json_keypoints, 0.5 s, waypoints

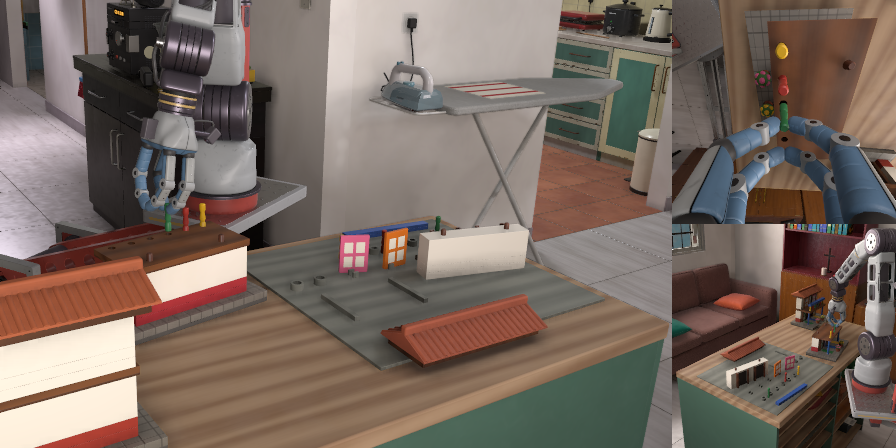R 426 -396 169, -7 -24 -97, 94 -35 1, 5, tips 19 -10 146, 18 11 146, -18 6 144, -18 -6 144. Base. Camera 1217 -1428 603, -39 86 -34, 90 43 5
{"arm": {"points": [435.3, -367.3, 285.7, 414.4, -391.2, 169.3, 438.3, -400.0, 169.6], "thumb": [18.6, -10.1, 146.0], "index": [18.4, 11.4, 146.0], "middle": [-18.4, 6.2, 143.7], "ring": [-18.4, -5.7, 144.0]}, "base": [0.0, 0.0, 0.000]}

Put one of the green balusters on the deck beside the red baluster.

{"arm": {"points": [436.1, -366.9, 273.2, 417.8, -391.8, 156.8, 436.6, -398.7, 157.0], "thumb": [18.6, -2.1, 142.4], "index": [18.4, -1.5, 141.1], "middle": [-18.4, -1.3, 140.5], "ring": [-18.4, 1.2, 141.0]}, "base": [-0.1, 0.0, 0.000]}
